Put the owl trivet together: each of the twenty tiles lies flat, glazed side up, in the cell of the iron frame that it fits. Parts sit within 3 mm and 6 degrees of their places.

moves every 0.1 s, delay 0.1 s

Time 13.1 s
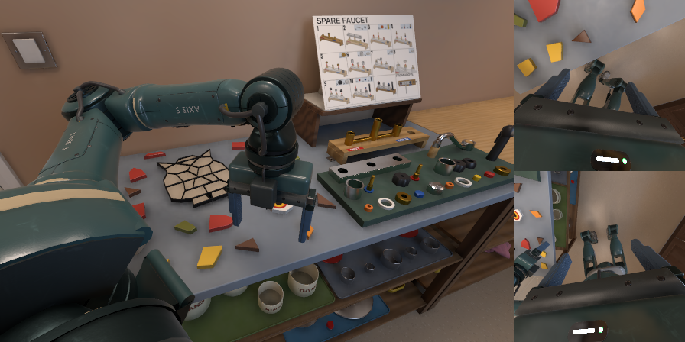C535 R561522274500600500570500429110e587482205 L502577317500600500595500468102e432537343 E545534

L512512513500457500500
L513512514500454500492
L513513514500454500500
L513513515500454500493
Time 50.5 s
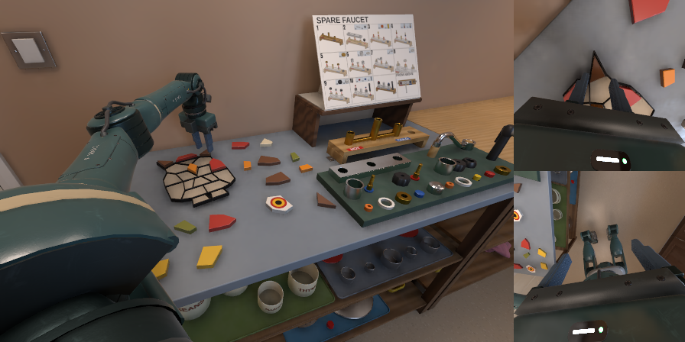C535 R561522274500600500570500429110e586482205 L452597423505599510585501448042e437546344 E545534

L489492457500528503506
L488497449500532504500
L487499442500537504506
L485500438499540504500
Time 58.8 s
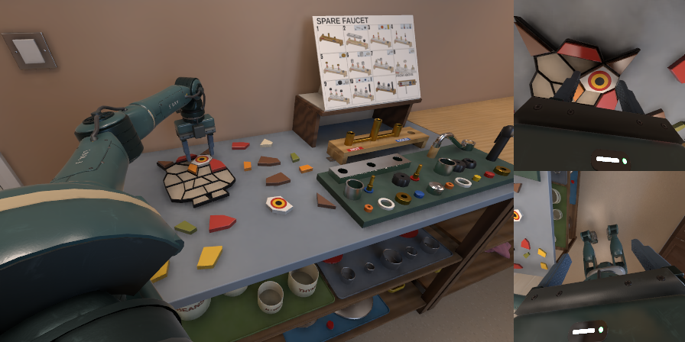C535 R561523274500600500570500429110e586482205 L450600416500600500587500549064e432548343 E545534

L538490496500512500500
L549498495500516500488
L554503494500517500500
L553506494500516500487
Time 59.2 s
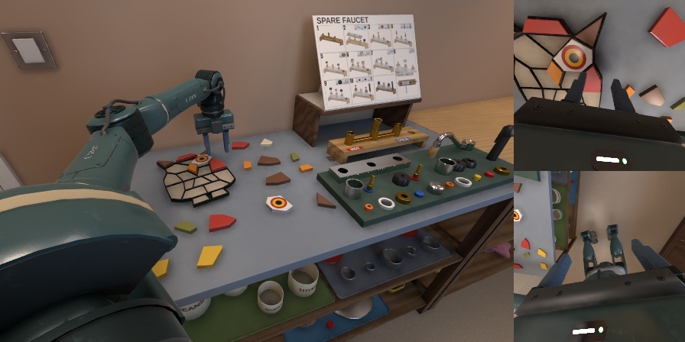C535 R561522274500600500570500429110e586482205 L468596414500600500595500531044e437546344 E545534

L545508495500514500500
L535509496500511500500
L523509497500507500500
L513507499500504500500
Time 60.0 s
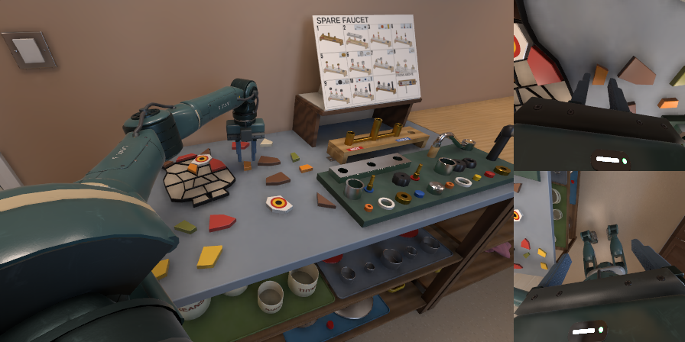C535 R561522274500600500570500429110e586482205 L488601412500600500600500510033e450548347 E545534

L501505499500501500500
L502510498
L501511499500501500500
L500509500
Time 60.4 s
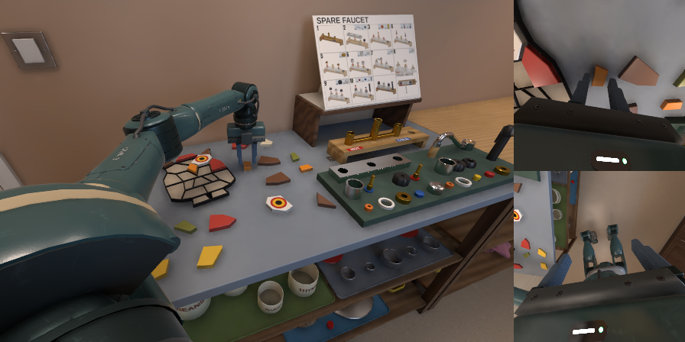C535 R561522274500600500570500429110e586482205 L488603411500600500600500509033e449549347 E545534

L500507500
L500504500
hold
hold
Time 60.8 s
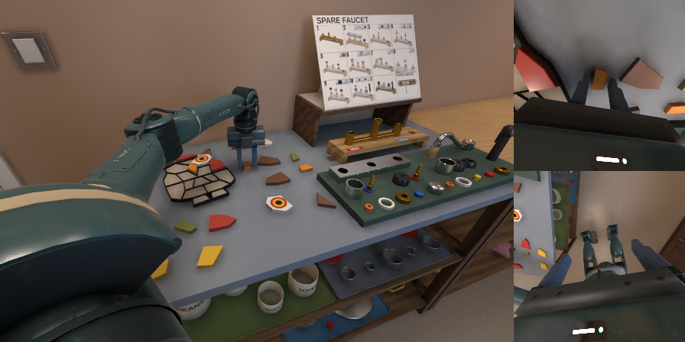C535 R561522274500600500570500429110e586482205 L488606411500600500600500508033e450550347 E545534

L500500500500500500486
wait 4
L500500500500500500495
hold
hold
L500493500
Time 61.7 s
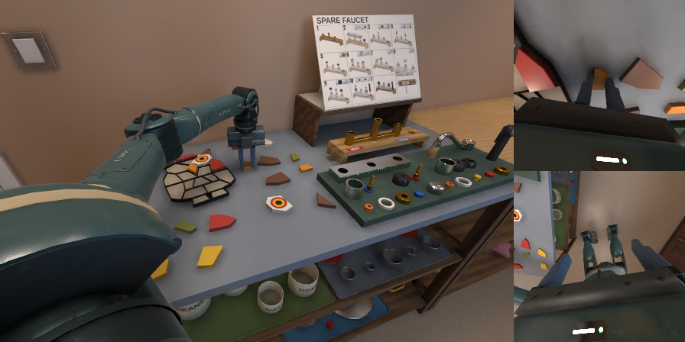C535 R561522274500600500570500429110e586482205 L488607411500600500600500508023e450550347 E545534

L499485499500499500500
L496479494500492500500
L491477487499483500500
L485476479499472500500
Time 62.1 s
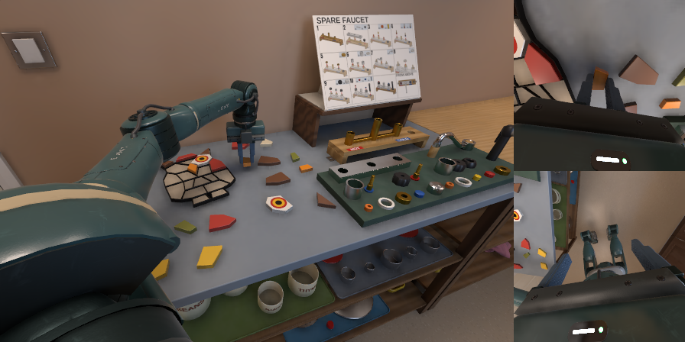C535 R561522274500600500570500429110e586482205 L488602411500600500599500510023e447548346 E545534

L480479472499463500500
L478488468499458500500
L477497466499456500500
L477500466499455500500
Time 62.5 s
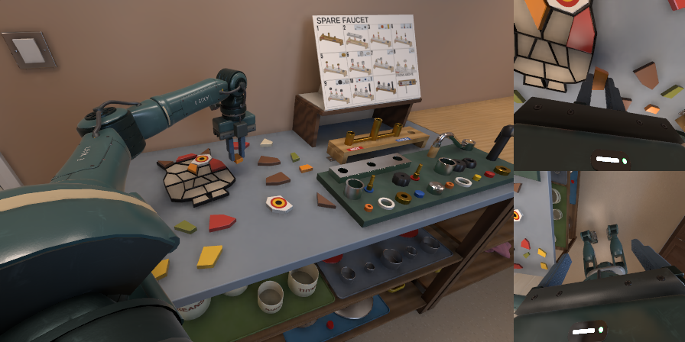C535 R561522274500600500570500429110e586482205 L481593401500600501585500553023e431546342 E545534

L477500466499455500500
L477500466499455500500
L477501466499455500500
L478504468499457500500
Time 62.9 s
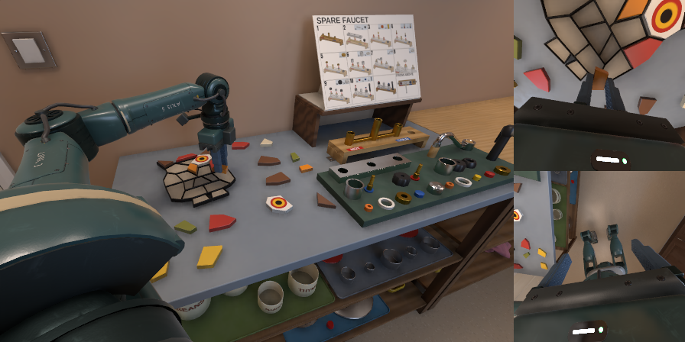C535 R561522274500600500570500429110e586482205 L470593385500600501526499597023e415544333 E545534

L479506470499460500500
L483508474499466499500
L486509480499473499500
L491509487499482500500
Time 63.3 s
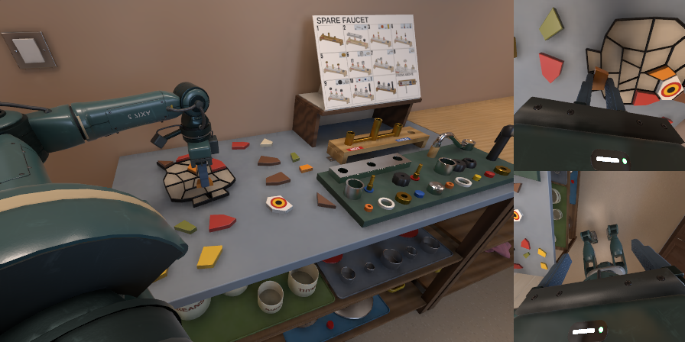C535 R561522274500600500570500429110e586482205 L461595372500600501468499595023e403540323 E545534

L495507493499489501500
L498504497
L499502500500499500500
hold
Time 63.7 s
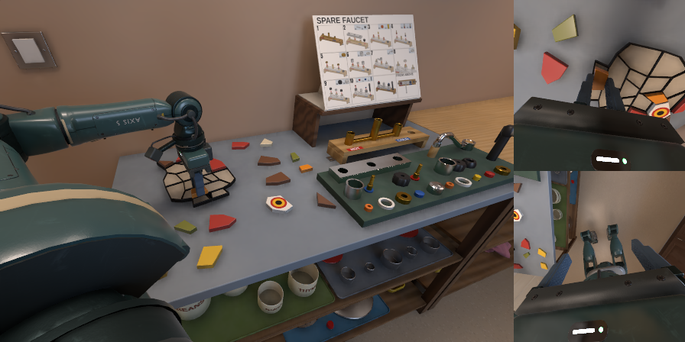C535 R561522274500600500570500429110e586482205 L458598368500600500451500587023e400538320 E545534

hold
hold
L501504500
L501508501
L501511501
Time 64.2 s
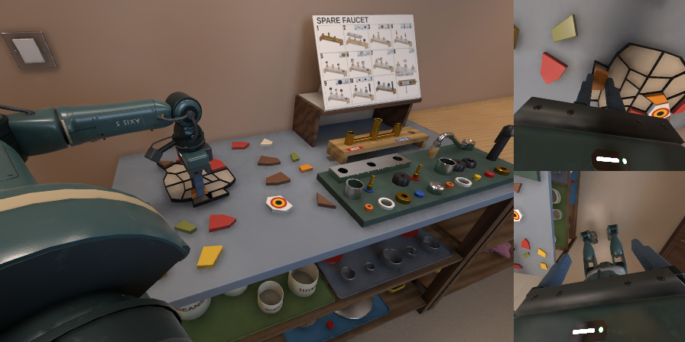C535 R561522274500600500570500429110e586482205 L458599368500600500451500587023e400538320 E545534

L500510500
L500508500
L500505500
hold
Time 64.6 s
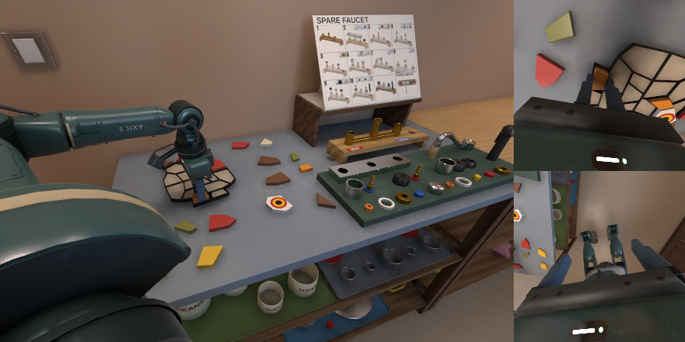C535 R561522274500600500570500429110e586482205 L459603368500600500451500587023e401539321 E545534

L500501500500501500510
L500500500500501500504
hold
hold
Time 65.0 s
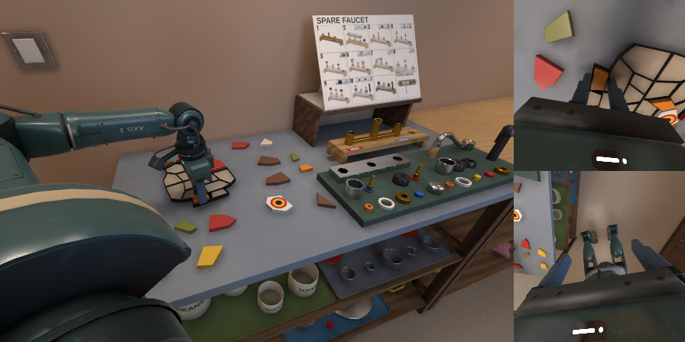C535 R561522274500600500570500429110e586482205 L459604368500600500451500587032e401539321 E545534

hold
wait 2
L500494500
L501486500500498500506
L508481499500491500500
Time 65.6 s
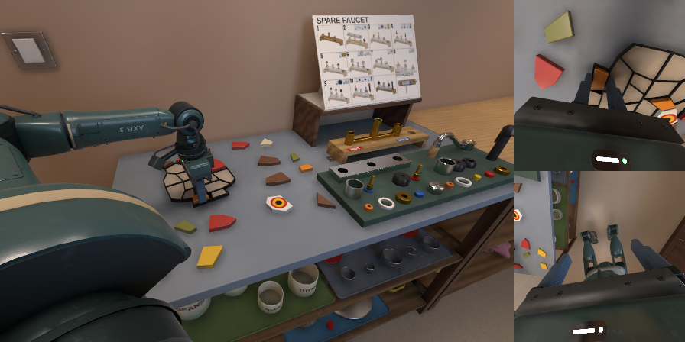C535 R561522274500600500570500429110e586482205 L459603368500600500451500587027e401539321 E545534

L518481498500483500507
L531488498500472500500
L540496498499463500505
L545500497499458500500
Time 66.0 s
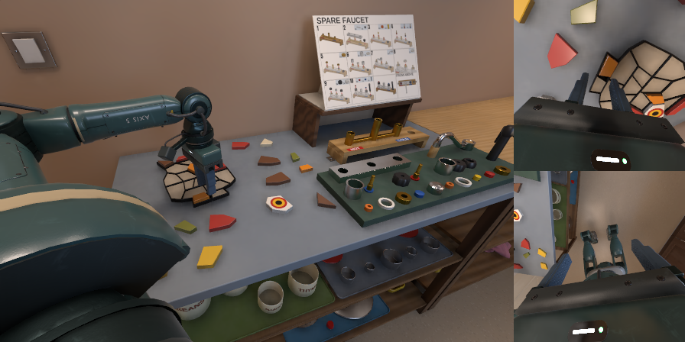C535 R561522274500600500570500429110e586482205 L464596368500600500436500577039e404540325 E545534

L546500497500456500506e531510526
L547500497500455500500e534507525
L547501497499455500505
L545504497499456500500
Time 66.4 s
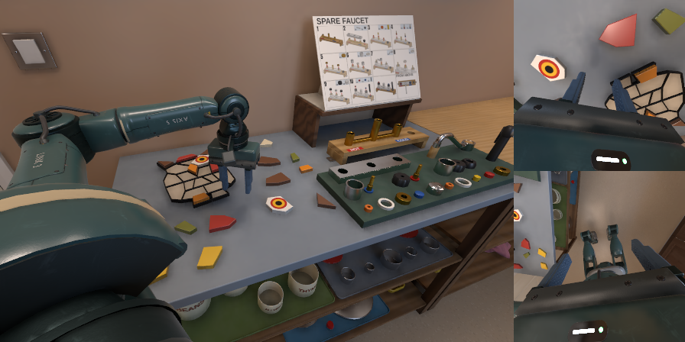C535 R561523274500600501570500429110e586482205 L486596366500600500401500517050e418545335 E545534

L542507497500459500506
L536509497500466500500
L528510498500473500500
L518509499500482500500
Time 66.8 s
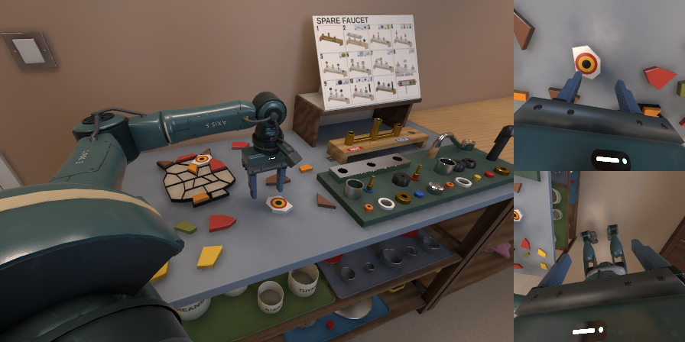C535 R561522274500600500570500429110e586482205 L504598365500600500409500459061e433549343 E545534

L510506499500489500500
L505504499
hold
hold
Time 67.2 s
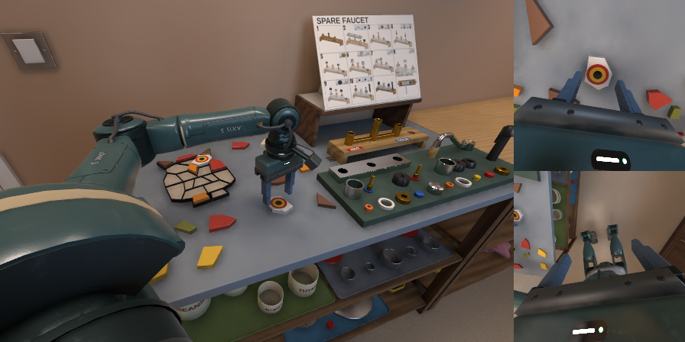C535 R561522274500600500570500429110e586482205 L510601365500600500418500442061e438550344 E545534

hold
L500506500
L500512500
L500513500
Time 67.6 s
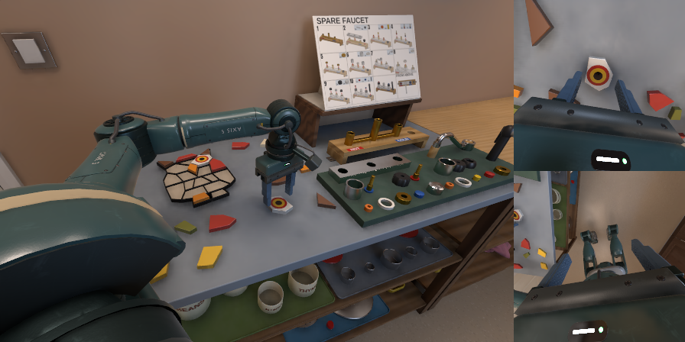C535 R561522274500600500570500429110e586482205 L510602365500600500418500442061e438551344 E545534

L500510500
L500507500
hold
hold
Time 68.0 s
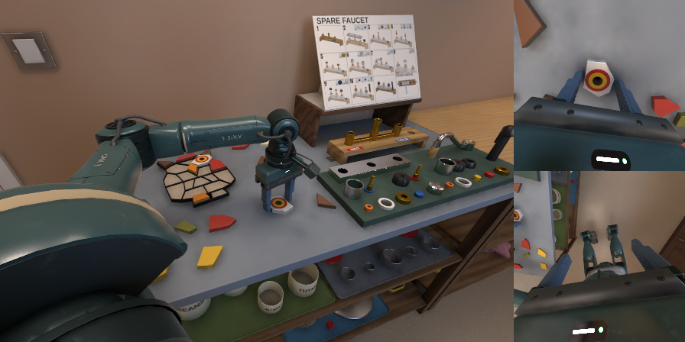C535 R561522274500600500570500429110e586482205 L510607365500600500418500443061e438552344 E545534

L500500500500500499486
hold
hold
hold
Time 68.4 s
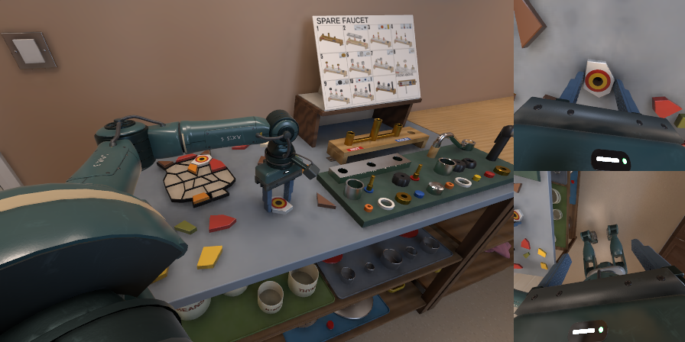C535 R561522274500600500570500429110e586482205 L510607365500600500418501443051e437552344 E545534

hold
L500500500500500501495
hold
hold
L500494500
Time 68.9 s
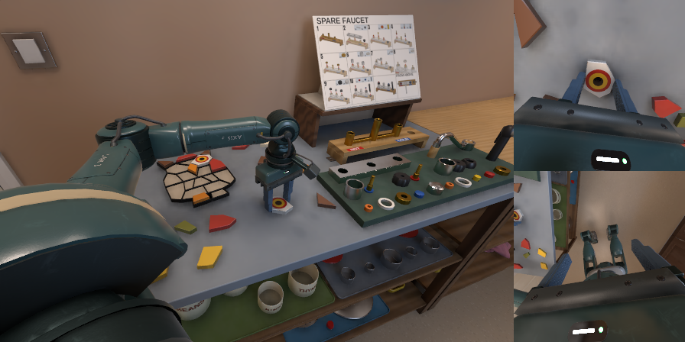C535 R561522274500600500570500429110e586482205 L510607365500600500418500443051e438552344 E545534

L499486501
L491479505500498499500
L480476510500495500500
L468474517500491500500
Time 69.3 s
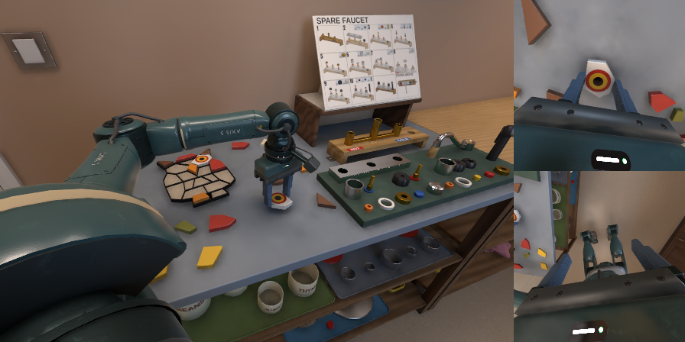C535 R561523274500600500570500429110e586482205 L508602365500600500419500442051e436551344 E545534

L458476522500488500500
L452485525500487500500
L450494526500486500500
L449499526500486500500
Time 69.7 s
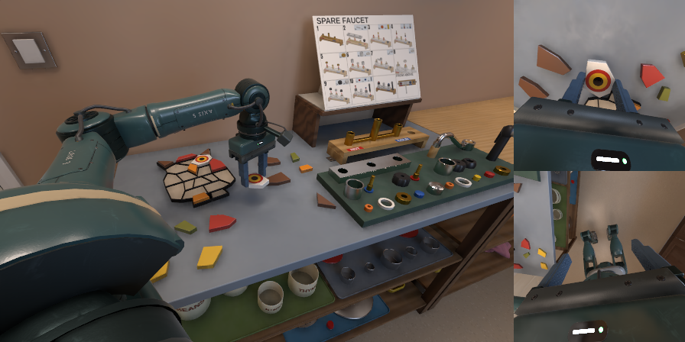C535 R561522274500600500570500429110e586482205 L492593374500600500429500429051e425546340 E545534

L449500526500486500500
L450500527500486500500
L450500527500486501500
L449500527500486501500
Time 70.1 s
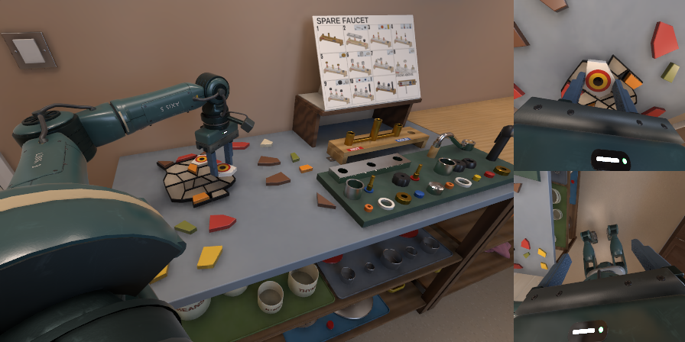C535 R561522274500600500570500429110e586482205 L470592386501600500446500416051e415544334 E545534

L449501526500486500500
L452505525501486500500
L455510524501487501500
L462512520500490501500
